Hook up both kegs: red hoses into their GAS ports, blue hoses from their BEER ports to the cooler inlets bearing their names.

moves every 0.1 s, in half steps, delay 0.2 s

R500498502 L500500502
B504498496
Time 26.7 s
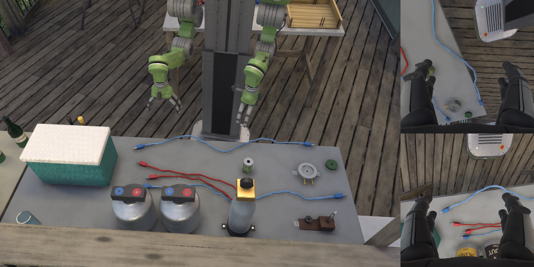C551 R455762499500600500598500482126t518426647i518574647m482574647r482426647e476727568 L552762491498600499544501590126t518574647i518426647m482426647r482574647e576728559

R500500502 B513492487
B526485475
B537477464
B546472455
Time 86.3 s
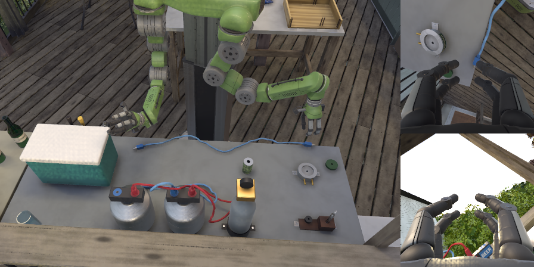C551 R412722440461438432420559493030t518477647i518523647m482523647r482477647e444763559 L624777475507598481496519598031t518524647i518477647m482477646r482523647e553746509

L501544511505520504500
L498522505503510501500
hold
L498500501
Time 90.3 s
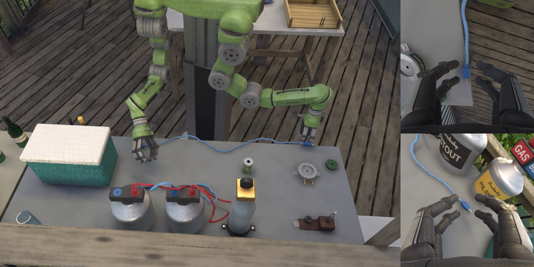C551 R439780440522559422437448443030t518477647i518522647m482522647r482477647e444761561 L626793480496599488522513597031t518524647i518477647m482477646r482523647e557751509

R481536575529456539500
R477528573527458535500
R474522567526460532500
R471518562524464528500
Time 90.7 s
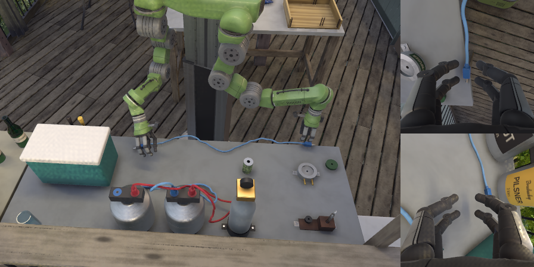C551 R437789456522581445477450417030t518477647i518522647m482522647r482477647e444759562 L626793480496599488522513597031t518524647i518477647m482477646r482523647e557751509

R470514556520468526500
R471508549518472522500
R474506541516476519500
R477504534513480516500
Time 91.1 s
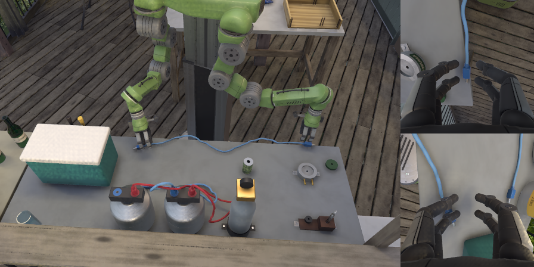C551 R431793470516592464511462408030t518477647i518522647m482523647r482477647e445757563 L626793480496599488522513597031t518524647i518477647m482477646r482523647e557751509

R482502525509484513500
R487502518506488508500
R492500511505494504500
R496500505
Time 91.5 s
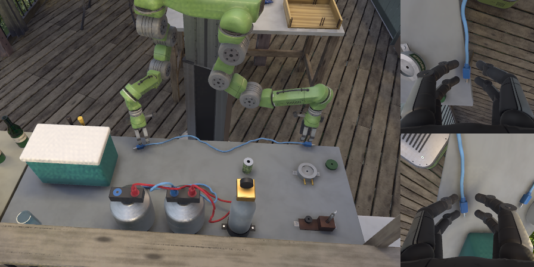C551 R426794478509596475530474408030t518477647i518522647m482523647r482477647e445756563 L625793480496599488522513597031t518524647i518477647m482477646r482523647e557751509

hold
hold
hold
hold
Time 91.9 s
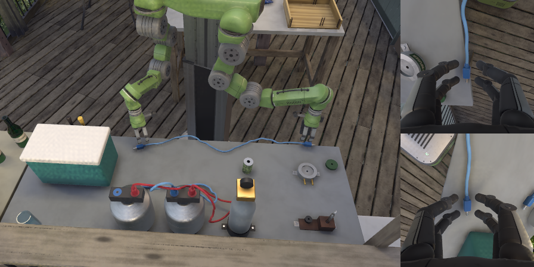C551 R425795479508597477533476409030t518477647i518523647m482523647r482477647e445756563 L625793480496599488522513597031t518524647i518477647m482477646r482523647e557751509

hold
R500500500
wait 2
L498500501
R502506499502502499500 L498506501500498500500
R503514496504502500500 L499516498499496498500
R503524494505504502500 L500528496496496497500
R503532494506504503500 L499536494497496499500
